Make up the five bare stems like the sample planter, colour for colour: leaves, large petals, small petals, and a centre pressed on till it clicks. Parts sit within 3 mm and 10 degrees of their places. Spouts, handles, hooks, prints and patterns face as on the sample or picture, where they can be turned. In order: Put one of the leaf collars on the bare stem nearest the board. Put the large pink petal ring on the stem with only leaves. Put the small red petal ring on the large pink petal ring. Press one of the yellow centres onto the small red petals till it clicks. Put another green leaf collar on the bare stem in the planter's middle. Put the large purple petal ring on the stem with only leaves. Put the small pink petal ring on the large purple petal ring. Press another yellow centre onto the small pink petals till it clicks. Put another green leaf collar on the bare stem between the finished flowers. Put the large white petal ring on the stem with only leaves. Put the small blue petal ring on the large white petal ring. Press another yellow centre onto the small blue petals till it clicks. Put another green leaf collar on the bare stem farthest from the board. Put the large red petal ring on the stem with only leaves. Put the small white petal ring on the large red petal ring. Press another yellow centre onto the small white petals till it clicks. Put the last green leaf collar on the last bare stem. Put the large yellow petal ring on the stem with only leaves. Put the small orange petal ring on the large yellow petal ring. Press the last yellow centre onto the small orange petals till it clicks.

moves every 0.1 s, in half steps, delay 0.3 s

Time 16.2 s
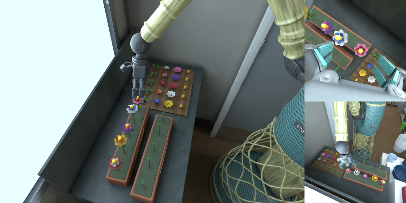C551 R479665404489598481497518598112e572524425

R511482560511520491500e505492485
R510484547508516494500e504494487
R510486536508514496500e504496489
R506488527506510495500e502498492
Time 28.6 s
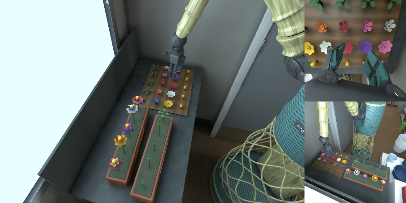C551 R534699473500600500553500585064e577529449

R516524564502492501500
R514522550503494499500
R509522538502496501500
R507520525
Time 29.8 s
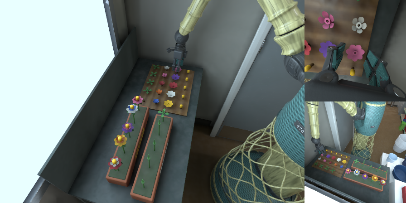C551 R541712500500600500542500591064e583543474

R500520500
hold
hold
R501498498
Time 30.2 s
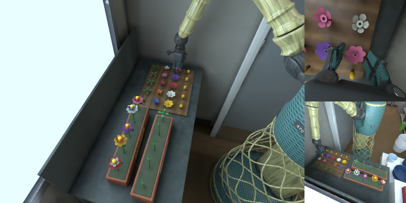C551 R541717500501600500541499591064e581546475

R501500498500500500474
hold
hold
hold
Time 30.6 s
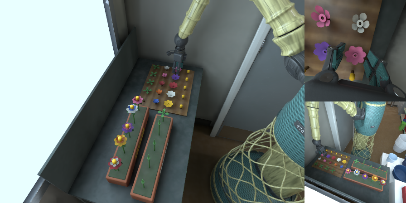C551 R542717499501600500541500591060e580547475

hold
hold
hold
hold
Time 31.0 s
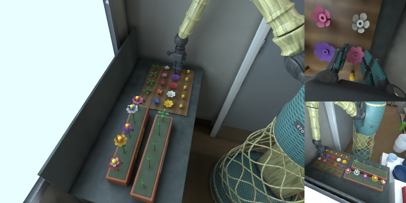C551 R542717499501600500541500591042e580547475

R500490500
R499478496
R495466482
R490460464
R484456438500502500500
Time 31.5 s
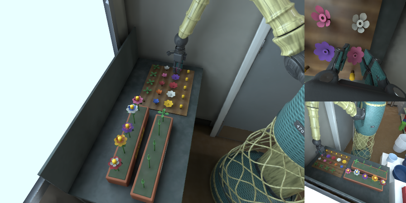C551 R542717499501600500541500591041e580547475

R477454418500506500500
R475454406500508500500
R472456401498506499500
R470460401498508499500
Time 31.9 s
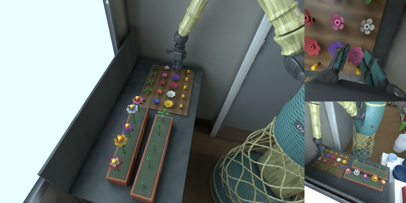C551 R539709492500600500542500591041e581540468

R470460401498508499500
R471460399500508500500
R471460399500508500500
R470462401497510501500
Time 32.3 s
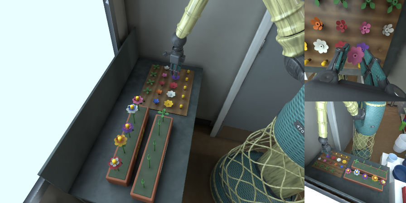C551 R533700471500600500547499588041e577531450

R470462401497510501500
R470462401498510499500
R471460399498508499500e507478425
R470462401500508500500e509480430
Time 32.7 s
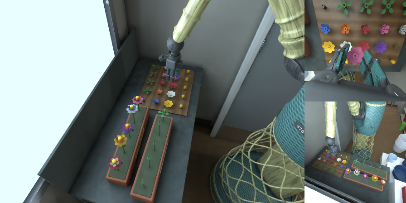C551 R525690446500600501554499584041e575522426

R470462401500510500500e511482426
R470462401497508501500e513484424
R470462401497508501500e514486427
R471466405498508499500
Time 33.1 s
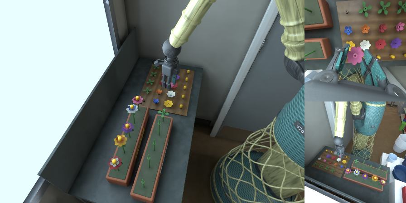C551 R520683427501600501559499581041e575519412

R474470414500506500500
R476478428
R482484438498504499500
R484492449
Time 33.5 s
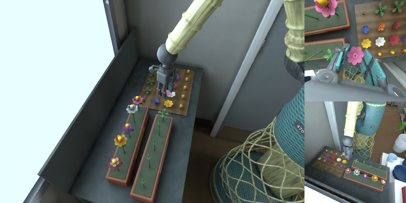C551 R512674403501600501564499577041e579516391

R488498463
R493506477499500502500
R495510488
R499508496
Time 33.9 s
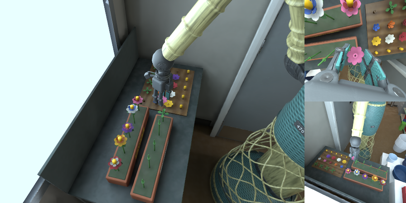C551 R509671391501600500566499575041e579516384

hold
hold
hold
R506502494
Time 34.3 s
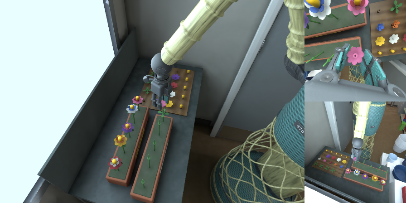C551 R507673388500600500566500575041e578517382

R512506487500502500500
R515508484
R513510485
R509514490
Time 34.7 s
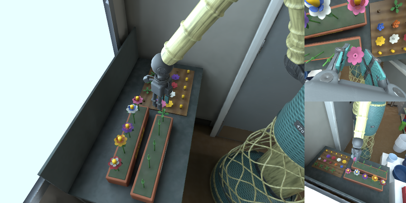C551 R508673387500600500566500575041e578517382

R506518494
R503520497
R501520498
R500514500
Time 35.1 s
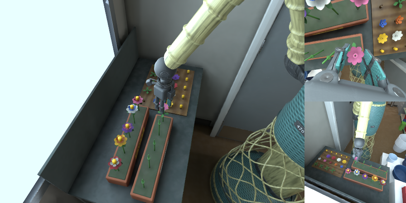C551 R511676384500600500567500575041e577518380

hold
hold
hold
R500506500
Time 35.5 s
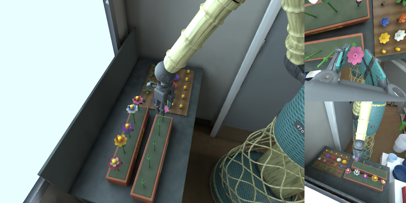C551 R511680384500600500567500575041e575519380

R500514500
R500520500
R500518500
R500514500
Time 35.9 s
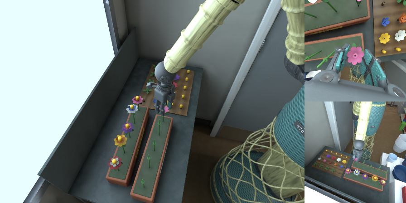C551 R511680384500600500567500575041e575520380

R501510498500500500510
R501506498500500500509
hold
R500498500
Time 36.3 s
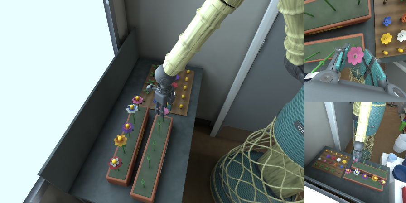C551 R511684384500600500567500575041e572522380

R500498500500500500514
hold
hold
hold
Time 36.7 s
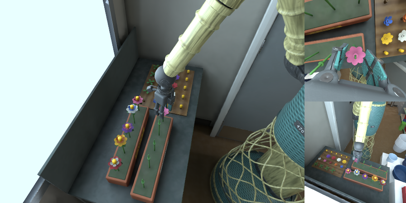C551 R511685384500600500567500575050e572522380

hold
hold
R500484500
R501468504
R502458520500498500500
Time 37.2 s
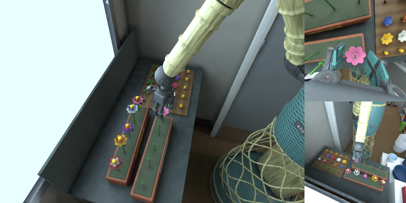C551 R511685384500600500567500575064e572522380

R503458539500496500481
R500474567500494500500
R500496588500492500500
R500514601500488500500
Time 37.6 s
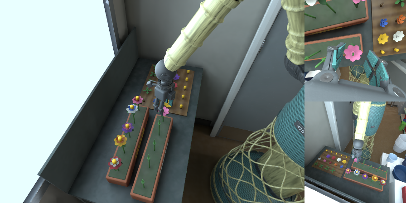C551 R511678387500600500566500575064e576519381

R502524607501486498500
R503532606503486499500
R501538603502484501500
R500542601502484501500
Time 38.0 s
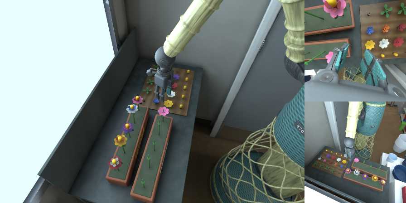C551 R511678407500600499560500580045e576517395

R500544601502484501500
R502548601502484501500
R501548597500484500500
R501548592500486500500
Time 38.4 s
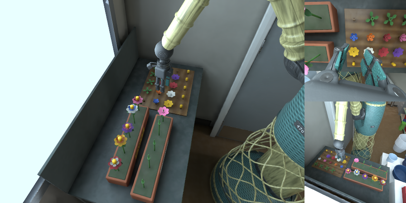C551 R512686430501600500550500587045e571523414

R500550586502488501500
R502548574502490501500
R501542559502490501500
R500538546501492503500
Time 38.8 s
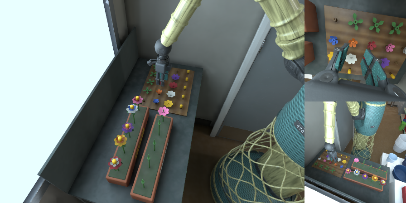C551 R512699453501600499539500592045e566534438

R499536535501496503500
R502530521
R501522509
R499510502
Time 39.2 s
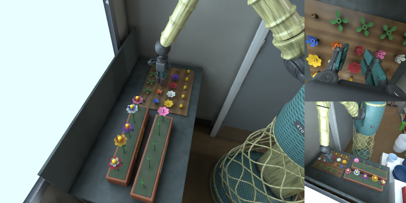C551 R512708465500600500533500594045e564542448

R502502501500498500500
R503498499
hold
R501500498
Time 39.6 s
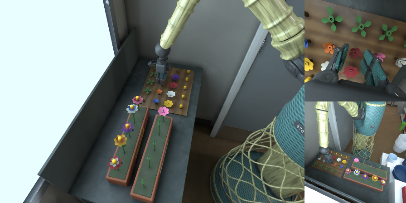C551 R512711466500600500533500594045e562544449

R501512498
R503524499502502501500
R503526499
R501520498500500500500
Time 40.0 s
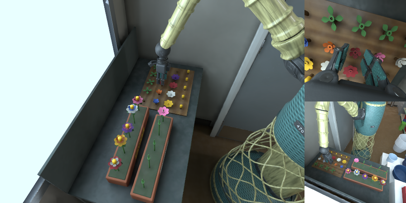C551 R512712466500600500532500595045e562545449

R503510499
hold
hold
R501498498500500500479
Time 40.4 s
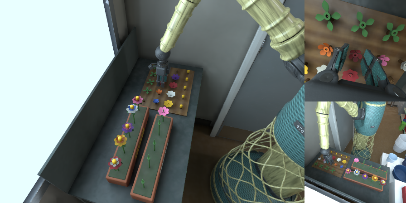C551 R513717466500600500533500594045e559548449

hold
hold
hold
hold
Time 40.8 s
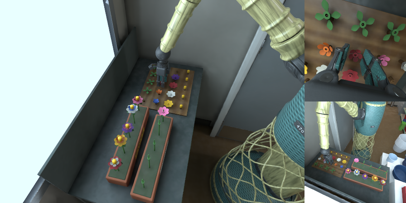C551 R513717466500600500533500594035e559548449

hold
hold
R501488498
R499476496
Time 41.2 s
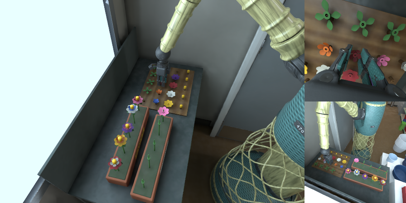C551 R513717466500600500533500594027e559548449

R500458485
R501444469
R497438442500498500500
R498442420e518452443
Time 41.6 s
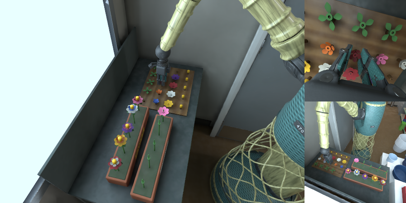C551 R513712465500600500533500594027e562545448

R496446406e513454431
R496452398500498500500e511458426
R495456396e511462426
R495458396500498500500e512466426
